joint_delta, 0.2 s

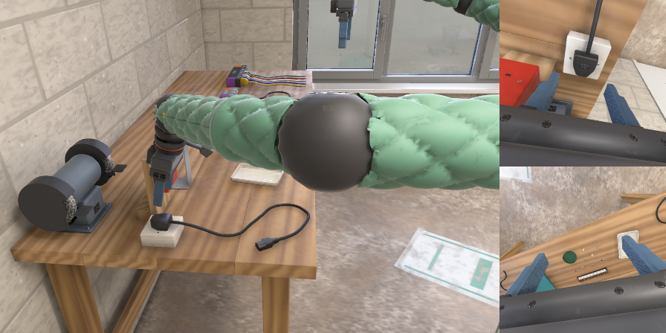R joints 108 70 -89 114 -77 104 -135, 660 -421 392, 0 0 -100, 0 100 0, 110. L joints 96 24 -109 71 88 -68 59, 1013 122 131, 25 5 -97, -18 98 0, 68. Torso joints 710. Camera 539 866 647, 28 -84 -47, -95 -30 -4

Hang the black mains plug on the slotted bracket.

R500501500501500500499500 L485494495485492517497500
